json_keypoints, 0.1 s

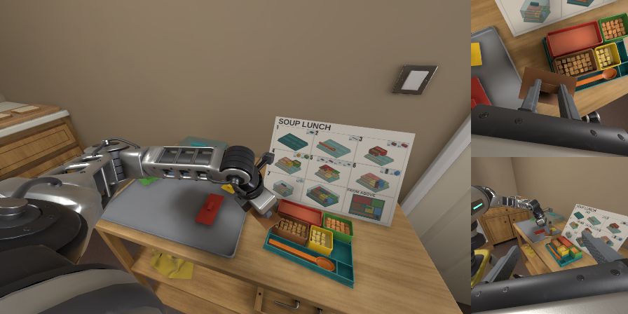R 302 -267 1147, 26 95 -15, 95 -23 21, 110. L 413 188 911, 40 -12 -91, -29 -96 0, 31. Base. Head 37 34. Camera 111 53 1304, 66 50 -56, 60 -80 0
{"right": {"points": [271.3, -381.6, 1165.0, 240.5, -252.5, 1133.3, 364.2, -281.8, 1160.6]}, "left": {"points": [365.4, 202.7, 1020.3, 405.7, 164.0, 911.1, 420.6, 212.4, 911.2]}, "base": [0.0, 0.0, 0.000], "head": [0.647, 0.595]}

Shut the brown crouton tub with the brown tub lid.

{"right": {"points": [271.5, -381.7, 1164.6, 240.7, -252.6, 1133.0, 364.4, -281.9, 1160.3]}, "left": {"points": [385.9, 148.1, 1017.1, 436.2, 131.2, 908.0, 436.0, 166.9, 908.2]}, "head": [0.645, 0.595]}
